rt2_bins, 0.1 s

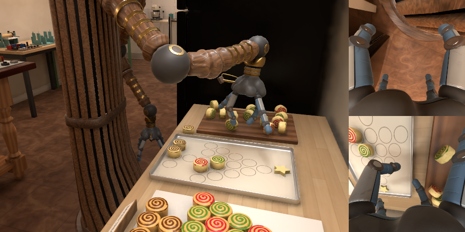R 586 -205 992, -12 -13 -98, 78 60 -17, 55, tips 0 -37 179, 145 0 158, 0 37 179, -142 0 161. L 65 298 524, -1 0 -100, -47 -88 0, 195, tips 0 110 179, 110 0 179, 0 -110 179, -110 0 179. Base. Camera 540 -1284 1442, -19 91 -38, 98 20 0

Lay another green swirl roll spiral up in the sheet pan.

0 136 146 128 125 130 153 184 128 128 128 127 128 128 128 128 128 128 128 128 128 128 128 128 128 128 0 128 128 128 128 128 128 128 128 128 128 128 128 128 128 128
